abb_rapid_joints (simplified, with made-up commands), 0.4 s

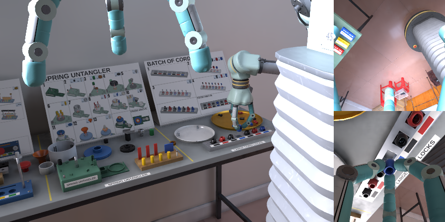R joints -40 29 43 119 87 -121 -82, 119 -512 65, 0 0 -100, -28 96 0, 16, tips 0 -15 147, 14 8 146, -13 8 147. L joints 122 37 -109 80 -105 118 -90, 538 260 497, 0 0 -100, 0 -100 0, 142, tips 0 82 147, 71 -41 147, -71 -41 147. Torso joints 470. Base. Camera 536 581 553, -12 -93 -34, -99 15 -5
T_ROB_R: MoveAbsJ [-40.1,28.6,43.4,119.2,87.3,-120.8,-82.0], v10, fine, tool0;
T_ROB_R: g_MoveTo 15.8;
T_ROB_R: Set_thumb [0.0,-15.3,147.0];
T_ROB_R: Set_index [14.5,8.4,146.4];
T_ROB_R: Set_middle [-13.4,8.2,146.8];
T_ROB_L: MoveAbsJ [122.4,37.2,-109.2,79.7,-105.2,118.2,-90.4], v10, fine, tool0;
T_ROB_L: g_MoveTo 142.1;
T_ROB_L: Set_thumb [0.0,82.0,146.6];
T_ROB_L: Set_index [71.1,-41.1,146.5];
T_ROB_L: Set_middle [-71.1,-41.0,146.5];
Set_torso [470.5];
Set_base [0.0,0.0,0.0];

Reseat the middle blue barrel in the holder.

T_ROB_R: MoveAbsJ [-37.2,25.4,42.4,115.7,82.2,-118.9,-87.3], v60, fine, tool0;
T_ROB_R: g_MoveTo 1.0;
T_ROB_R: Set_thumb [0.0,-11.6,145.5];
T_ROB_R: Set_index [9.5,6.4,144.4];
T_ROB_R: Set_middle [-9.4,4.2,144.8];
T_ROB_L: MoveAbsJ [122.5,37.2,-109.2,79.7,-105.2,118.2,-90.5], v10, fine, tool0;
Set_base [-0.1,0.0,0.0];
